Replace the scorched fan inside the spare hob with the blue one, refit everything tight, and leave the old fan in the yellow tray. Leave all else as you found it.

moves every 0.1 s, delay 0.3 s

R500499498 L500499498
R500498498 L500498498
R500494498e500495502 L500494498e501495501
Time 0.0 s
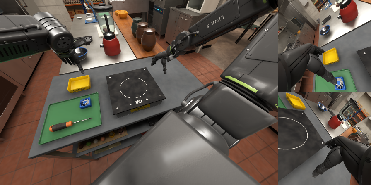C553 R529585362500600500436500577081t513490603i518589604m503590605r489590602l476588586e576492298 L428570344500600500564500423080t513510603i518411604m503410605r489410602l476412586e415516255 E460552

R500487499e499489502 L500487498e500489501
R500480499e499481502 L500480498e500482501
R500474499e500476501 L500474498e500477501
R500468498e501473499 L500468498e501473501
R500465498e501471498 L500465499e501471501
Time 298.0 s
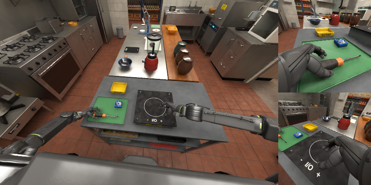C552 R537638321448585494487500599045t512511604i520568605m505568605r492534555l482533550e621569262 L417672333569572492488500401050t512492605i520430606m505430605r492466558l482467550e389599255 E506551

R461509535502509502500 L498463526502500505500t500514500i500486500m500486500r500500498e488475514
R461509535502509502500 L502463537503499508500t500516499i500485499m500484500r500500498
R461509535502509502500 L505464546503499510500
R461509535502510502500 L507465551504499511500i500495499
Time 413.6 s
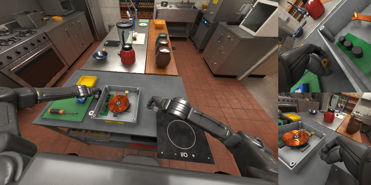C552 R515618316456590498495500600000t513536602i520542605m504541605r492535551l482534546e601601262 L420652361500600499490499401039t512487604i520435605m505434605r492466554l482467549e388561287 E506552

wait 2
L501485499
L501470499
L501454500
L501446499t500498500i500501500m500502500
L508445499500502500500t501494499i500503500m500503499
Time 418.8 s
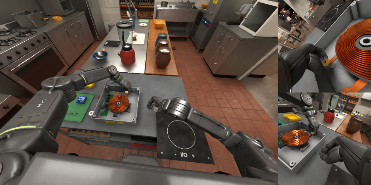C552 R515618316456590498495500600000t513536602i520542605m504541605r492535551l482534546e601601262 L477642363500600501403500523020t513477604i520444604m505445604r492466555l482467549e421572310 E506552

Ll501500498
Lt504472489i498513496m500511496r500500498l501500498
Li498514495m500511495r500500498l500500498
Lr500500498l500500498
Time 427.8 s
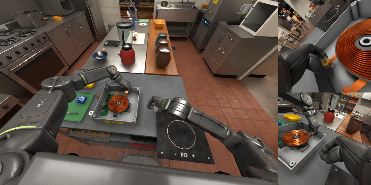C552 R515618316456590498495500600000t513536602i520542605m504541605r492535551l482534546e601601262 L477641363500600500403500523017t513476604i520445605m505446604r492466553l482467548e421572310 E506551

L500499499500455500500
L500499499500451500500t503480493r500500498l500500498
L500499499501452499500e491463502
L500499498500456499500e499465505
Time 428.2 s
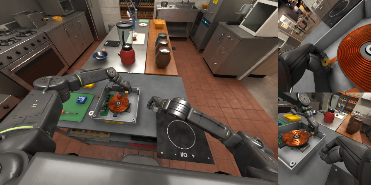C552 R515618316456590498495500600000t513536602i520542605m504541605r492535551l482534546e601601262 L477642363499600500400499498017t512476604i520446605m504447604r492466551l482467546e416570308 E506551

L501499497500460498500r500499498l500499499e500481503
L501500497499457498500
L501500498500452499500
L501499499501447499500
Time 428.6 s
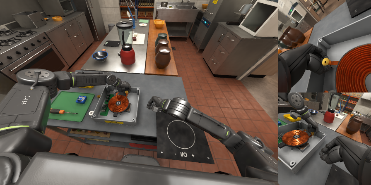C552 R515618316456590498495500600000t513536602i520542605m504541605r492535551l482534546e601601263 L476642363498600500414498448016t512476604i520446605m504447604r492466549l482467544e411560308 E506552

L500499501502444500500
L499500502502443500500t509482494r500499499l500499499
L499500502500443500500e524517509
L499500502499443499500e531511513
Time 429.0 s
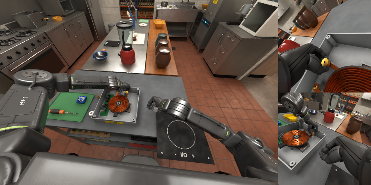C552 R515619316456590498495500600000t513536602i520542605m504541605r492535551l482534546e601601262 L477642362499600499448498415016t508474603i520446605m506445606r492465548l482466543e409563306 E506551

L500500501499444499500e539500518
L500500499499444500500e548490522
L501500499499444501500e554477523
L501500499499444501500t506480493r499499500e563467523
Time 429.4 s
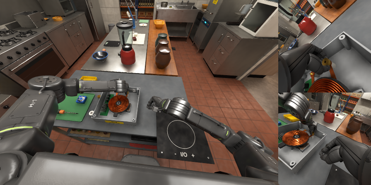C552 R515619317456590498495500600000t513536602i520542605m504541605r492535551l482534546e601601263 L477642363500600500506500400017t511475604i520446605m505447605r492465547l482465543e415569308 E506552

L500499499499444502500e568466519
L500499499500445502500e569469513
L500499500500447502500e564478506
L500499500500454501500e556485502
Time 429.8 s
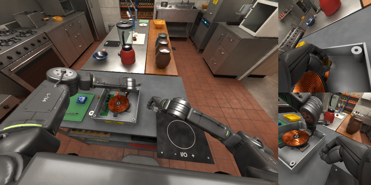C552 R515619316456590498495500600000t513536602i520542605m504541605r492535551l482534546e601601262 L477642363501600499562499422016t511476604i520446605m504447605r492464547l482465542e430563315 E506552

L500499500500462500500e543493499
L500499500500475500500
Lt504485495i499509497m500506498
L500500499499494500500t502495499i500503499m500502499
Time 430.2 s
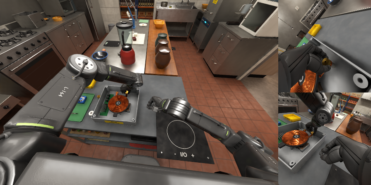C552 R515618316456590498495500600000t513536602i520542605m504541605r492535551l482534546e601601263 L476642363500600500595500468016t512476604i520446605m504447604r491464547l482465542e449554318 E506551

L500500499t501500500i500499500m500500499
Lt501501500i500498500m500499500
Lt501501500i500498500m500498500
Lt501501500i500497500m500498500
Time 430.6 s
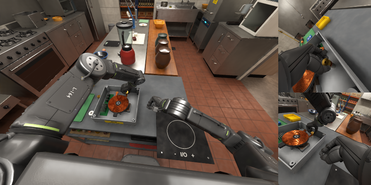C552 R515618316456590498495500600000t513536602i520542605m504541605r492535551l482534546e601601262 L476641363500600500599500488017t512476604i520446605m504447605r491464547l482465542e455554318 E506552

Lt501505500i500494500m500494500r500501501l500500501
Lt501508500i500493500m501491500r500500503l501502502
Lt501506500m501493500r500501504l500501503
Ll501502504
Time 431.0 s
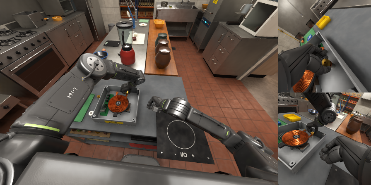C552 R515618316456590498495500600000t513536602i520542605m504541605r492535551l482534546e601601262 L477641363500600500599500489022t512479604i520444605m504444605r491464547l482465542e456554317 E506551

L500498499500502500500r501502504l500501505
L499493499500511500500r500501504
L499488499500523500500r500501503
L498484499500541500500m500500501
